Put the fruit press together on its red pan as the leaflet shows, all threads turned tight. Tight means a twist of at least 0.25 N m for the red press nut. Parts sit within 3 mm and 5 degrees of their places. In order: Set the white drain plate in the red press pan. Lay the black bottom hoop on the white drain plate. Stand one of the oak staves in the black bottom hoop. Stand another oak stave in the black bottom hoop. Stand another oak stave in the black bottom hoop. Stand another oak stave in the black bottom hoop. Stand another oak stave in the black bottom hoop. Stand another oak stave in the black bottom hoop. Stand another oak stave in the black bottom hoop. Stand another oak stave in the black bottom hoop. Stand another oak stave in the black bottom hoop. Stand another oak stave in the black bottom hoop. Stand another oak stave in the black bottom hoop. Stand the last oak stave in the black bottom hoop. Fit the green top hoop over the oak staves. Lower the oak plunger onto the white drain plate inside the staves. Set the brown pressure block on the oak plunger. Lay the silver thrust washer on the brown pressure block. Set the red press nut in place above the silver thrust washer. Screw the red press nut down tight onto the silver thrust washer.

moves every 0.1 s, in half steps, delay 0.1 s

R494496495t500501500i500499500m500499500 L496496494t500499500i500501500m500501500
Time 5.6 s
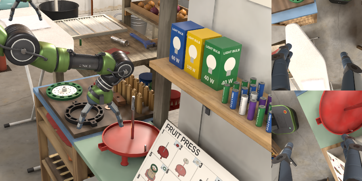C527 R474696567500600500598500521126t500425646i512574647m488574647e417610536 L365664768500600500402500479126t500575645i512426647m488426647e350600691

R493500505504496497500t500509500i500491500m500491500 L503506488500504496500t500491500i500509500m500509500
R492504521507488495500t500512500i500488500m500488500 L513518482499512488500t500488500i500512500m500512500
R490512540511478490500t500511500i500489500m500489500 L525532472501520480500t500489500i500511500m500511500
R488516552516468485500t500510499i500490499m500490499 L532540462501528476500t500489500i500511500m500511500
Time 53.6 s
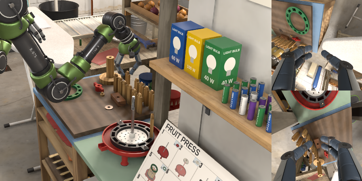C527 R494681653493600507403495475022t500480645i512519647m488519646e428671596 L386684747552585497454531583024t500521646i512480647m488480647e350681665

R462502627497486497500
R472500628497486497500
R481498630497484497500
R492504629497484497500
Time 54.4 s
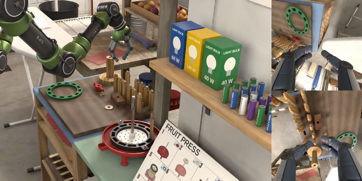C527 R488686696495600500409495459022t500480645i512519647m488519646e431657620 L386684747552585497454531583024t500521646i512480647m488480647e350681665

R500620518498486496500
R500614500
R501598493500492497500
R501580496501496498500
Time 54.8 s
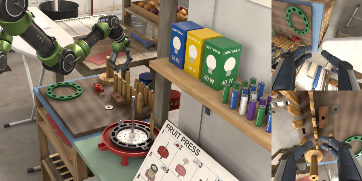C527 R488705700497600498412496452022t500480645i512519647m488519646e430659619 L386684747552585497454531583024t500521646i512480647m488480647e350681665

R499568494
R498554496
R498538496
R500522497
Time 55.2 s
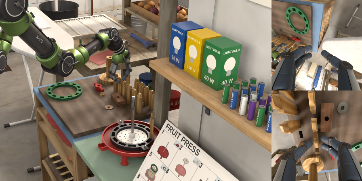C527 R488717700497600498413496451022t500480645i512519647m488519646e430659618 L386684747552585497454531583024t500521646i512480647m488480647e350681665

R500512497
hold
hold
hold
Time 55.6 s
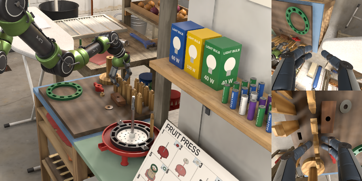C527 R488719700497600498413497451022t500480645i512519647m488519646e430659618 L386684747552585497454531583024t500521646i512480647m488480647e350681665

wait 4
R501498496
hold
hold
hold
R497496497t500504500i500495500m500496500
Rt500505500
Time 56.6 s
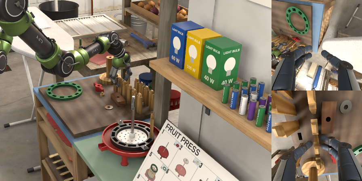C527 R489719700497600498413497451022t500480645i512519647m488519646e430659618 L386684747552585497454531583024t500521646i512480647m488480647e350681665

R497494497t500505500i500494500m500495500
R500494497t500505500i500496500m500495500
Rt500503499i500497499m500498499
R500492497t500511495i500491496m500492497
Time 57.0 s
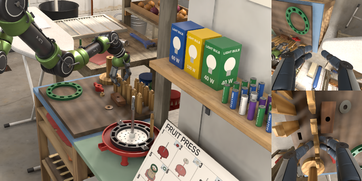C527 R488719700497600498413497451010t500486646i512513647m488514647e430659618 L386684747552585497454531583024t500521646i512480647m488480647e350681665

R500472497t500517492i500486494m500488495
R498448499500502500500m500487495
R498416499500506500500t500516492i500486494m500487495
R498394499500512500500
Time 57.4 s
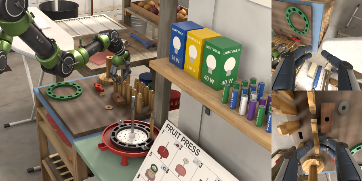C527 R488714700497600498413497451007t500488644i512512646m488512646e430659618 L386684747552585497454531583024t500521646i512480647m488480647e350681665

R500374497499516502500
R500366497499518502500
R501360493499520502500
R499362486499522502500i500485493m500486494
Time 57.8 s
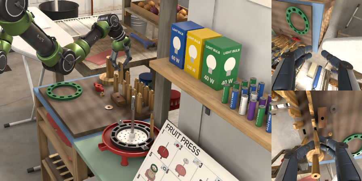C527 R489693700497600499409496460006t500489644i512512646m488512646e431656622 L386684747552585497454531583024t500521646i512480647m488480647e350681665

R496374461500524503500
R493394430500524503500
R493426396499524502500
R491456373499524502500t500516492i500485494
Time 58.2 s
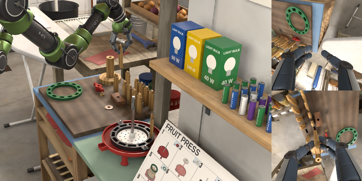C527 R488672693495600500404495473006t500488644i512511646m488512646e433655622 L386684747552585497455531583024t500521646i512480647m488480647e350681665

R497478360499524502500
R503484358499526502500
R515486359499524502500
R525484360499524502500
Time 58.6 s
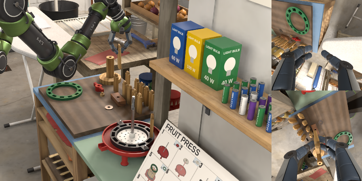C527 R488667670495600501401495487006t500489644i512511646m488512646e432663611 L386684747552585497455531583024t500521646i512480647m488480647e350681665

R534484362499522502500
R541482363499520502500
R544480365497518500500
R547478368497516500500
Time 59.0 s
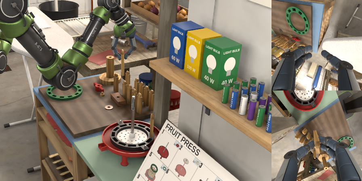C527 R494664647494600501400494500006t500489644i512511646m488512646e435667601 L386684747552585497455531583024t500521646i512480647m488480647e350681665

R550476370500516497500
R552474371501516496500t500515493
R553474370501518493500
R553474370499518494500
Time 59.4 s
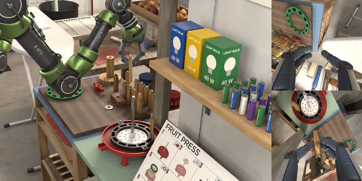C527 R502660625496600502401496510006t500488644i512511646m488512646e439668593 L386684747552585497455531583024t500521646i512480647m488480647e350681665

R553476373499518494500
R555476374498520496500
R555486374497522500500
R552504380498524506500
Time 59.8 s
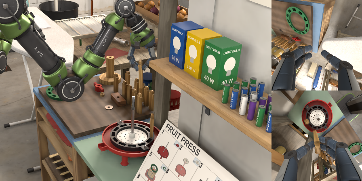C527 R512656604499600502402498521006t500488644i512511646m488512646e445667584 L386684747552585497455531583024t500521646i512480647m488480647e350681665

R542542399500526510500
R530582426500528510500
R515614460499526507500
R504628483500524503500
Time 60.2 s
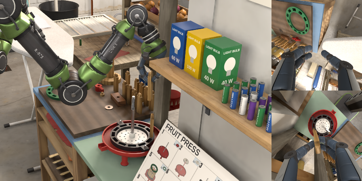C527 R519665587493600503407493536006t500488644i512511646m488512646e445668577 L386684747552585497454531584024t500521646i512480647m488480647e350681665

R498634496500520500500
R497634500500518500500
R497618500500516500500
R498598499500512500500
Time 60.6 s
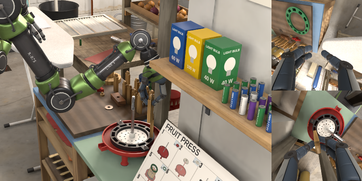C527 R520687586492600504412492547006t500488644i512511646m488512646e434674575 L386684747552585497454531583024t500521646i512480647m488480647e350681665

R498570499
R498546499
R497526500
R498512499
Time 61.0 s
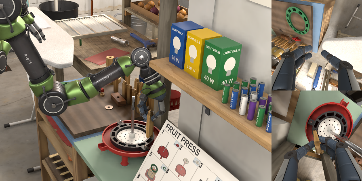C527 R520700586492600504414491550006t500488644i512511646m488512646e431675574 L386684747552585497454531584024t500521646i512480647m488480647e350681665

hold
R498502499
hold
hold
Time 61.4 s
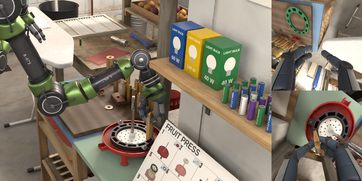C527 R520701586493600504414492550006t500488644i512511646m488512646e430675574 L386684747552585497454531583024t500521646i512480647m488480647e350681665

hold
hold
hold
R497498500t500514494i500485493
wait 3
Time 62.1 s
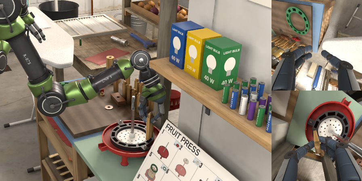C527 R519701587493600504414492550006t500488644i512511646m488512646e430675574 L386684747552585497454531583024t500521646i512480647m488480647e350681665

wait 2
R500502500501506498500
R500506500500510497500
R500510500
R498512499
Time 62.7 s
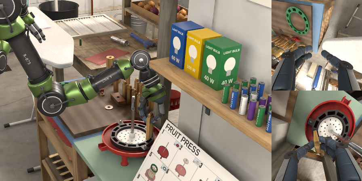C527 R520702587494600504416492553006t500488644i512511646m488512646e430675574 L386684747552585497454531583024t500521646i512480647m488480647e350681665

R498514499
R498518499
R498522499
R498524499
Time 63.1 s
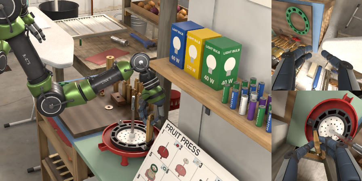C527 R520705587494600504416493554006t500488644i512511646m488512646e429676574 L386684747552585497454531583024t500521646i512480647m488480647e350681665

R498520499
R498512499
hold
hold
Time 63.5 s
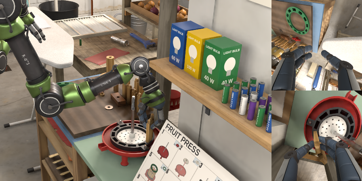C527 R520708587494600504416493554006t500488644i512511646m488512646e428676574 L386684747552585497454531583024t500521646i512480647m488480647e350681665

R498500499
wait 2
R498498499t500507497i500493497m500493497
Rt500500501i500499500m500499500
R498496499t500499500i500501500m500502500
R498490499t500498500i500503500m500503500
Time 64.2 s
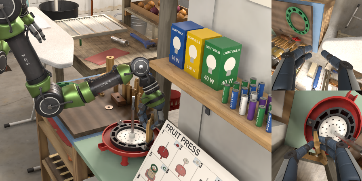C527 R520708587494600504416493554009t500487645i512512646m488513646e428676574 L386684747552585497454531583024t500521646i512480647m488480647e350681665

R498466499t500497499i500504500m500504500
R498436499
R498400499503496500500t500497500i500504500
R499380502506490499500t500497501m500502500
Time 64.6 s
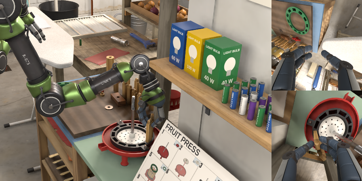C527 R520702587494600504416493554015t500484644i512516646m488517646e431675575 L386684747552585497454531583024t500521646i512480647m488480647e350681665

R493372515507482501500t500497501
R486380535508476499500
R475410571508474499500i500501500m500501500
R466444601508474499500
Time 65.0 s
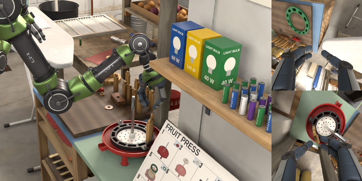C527 R519681590494600508411491544020t500481645i512518646m488518646e437672577 L386684747552585497454531584024t500521646i512480647m488480647e350681665

R459474622508476499500t500499500
R457490631508476499500
R457498631508478499500
R455502629508478499500
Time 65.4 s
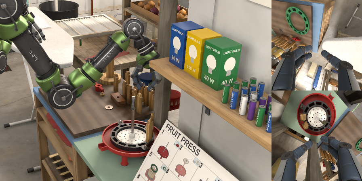C527 R512676611493599511405490531022t500480645i512519646m488519646e436671584 L386684747552585497454531583024t500521646i512480647m488480647e350681665

R455502629508478499500
R457500631508478499500
R457500631508478499500
R460500630508480499500
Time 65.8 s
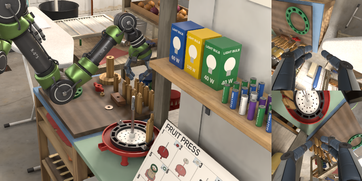C527 R505676633492599514402490517022t500480645i512519646m488519646e434670591 L386684747552585497454531583024t500521646i512480647m488480647e350681665

R460500630508480499500
R463498630508480499500
R466498633508480499500
R469498632508480499500
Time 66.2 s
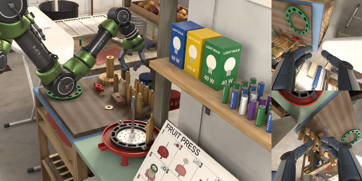C527 R499676656491598517401490505022t500480645i512519646m488519646e434668600 L386684747552585497454531583024t500521646i512480647m488480647e350681665

R474496635508478499500
R480494634508478499500
R489492633511476499500
R494490633511474499500
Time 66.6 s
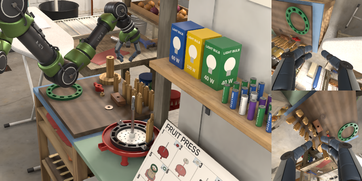C527 R494676680489597520401490492022t500480645i512519646m488519646e435661611 L386684747552585497454531583024t500521646i512480647m488480647e350681665

R504488633511474499500
R511492631510474498500
R516512625510474498500
R516542612513472497500
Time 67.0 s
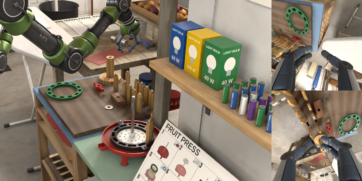C527 R495675703486596523403491476022t500480645i512519646m488519646e439651623 L386684747552585497454531583024t500521646i512480647m488480647e350681665

R512580580513472497500
R507610545513474497500
R503628515510476498500
R503634500510478498500
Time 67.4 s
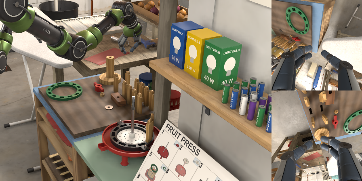C527 R497689717482595526409494460022t500480645i512519646m488519646e441647626 L386684747552585497454531583024t500521646i512480647m488480647e350681665

R502620494508482499500
R502604494507488498500
R501584496504494498500
R499572494
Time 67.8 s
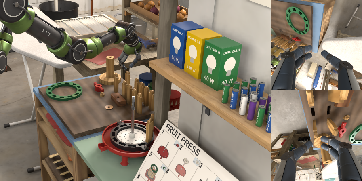C527 R497709718480594527413496451022t500480645i512519646m488519646e441648624 L386684747552585497454531583024t500521646i512480647m488480647e350681665

R499554494
R499538494
R500520497
R500510497
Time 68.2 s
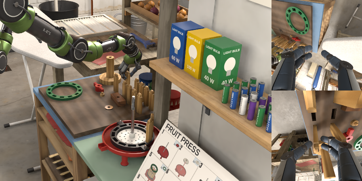C527 R497718717480594528413496450022t500480645i512519646m488519646e442646625 L386684747552585497454531583024t500521646i512480647m488480647e350681665

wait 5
R498498496
hold
R499498494
hold
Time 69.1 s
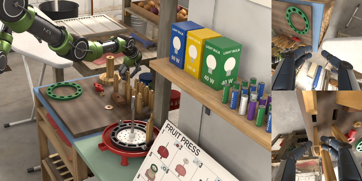C527 R497719717480594528413497450022t500480645i512519646m488519646e442646625 L386684747552585497454531583024t500521646i512480647m488480647e350681665

R498498496
hold
hold
R498496496t500504500i500496500m500496500
hold
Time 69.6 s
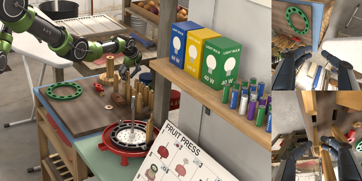C527 R497719717480594528413497450021t500481645i512518646m488518646e442646625 L386684747552585497454531583024t500521646i512480647m488480647e350681665

R498494496t500504500i500496500
R500494497t500504500i500496500m500496500
Rt500504500i500496500m500496500
R500490497t500507497i500495498m500495498
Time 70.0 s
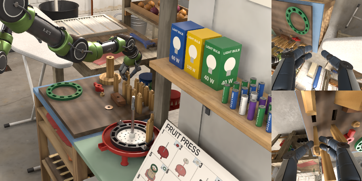C527 R497719717480594528413497450011t500486645i512513646m488513646e442647625 L386684747552585497454531583024t500521646i512480647m488480647e350681665

R500474497t500516492i500488495m500488495
R498450496t500521489i500484493m500484493
R497420497502506501500i500484493
R497398497502514501500t500520490i500483492m500483493
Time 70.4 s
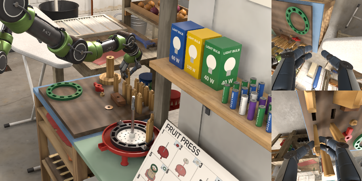C527 R497712717481594528413497451006t500489643i512512646m488512645e441649624 L386684747552585497454531583024t500521646i512480647m488480647e350681665

R497380497500522500500i500482492m500483492
R498368496500524500500
R499362494499526502500
R499362489500526503500
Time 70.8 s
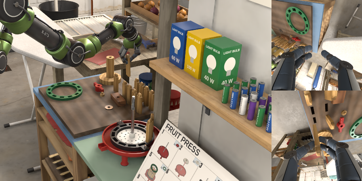C527 R497691717484594531407497463006t500489644i512512646m488512645e439650623 L386684747552585497454531583024t500521646i512480647m488480647e350681665

R501370467500528503500
R504382441499530502500
R508410408499530502500
R512434385499530502500
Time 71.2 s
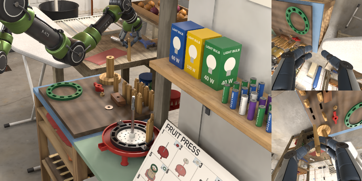C527 R498670709489594533402496480006t500489644i512512646m488512645e440651623 L386684747552585497455531583024t500521646i512480647m488480647e350681665

R513458368499528502500
R512468362499526502500
R514474361499526502500
R512474362499526502500
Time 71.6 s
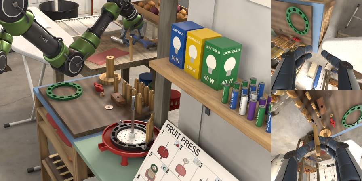C527 R500664687494594535400495496006t500489644i512512646m488512645e439659613 L386684747552585497455531583024t500521646i512480647m488480647e350681665

R514474361499526502500
R514474361499526502500
R514476361499524502500
R514476361499524502500
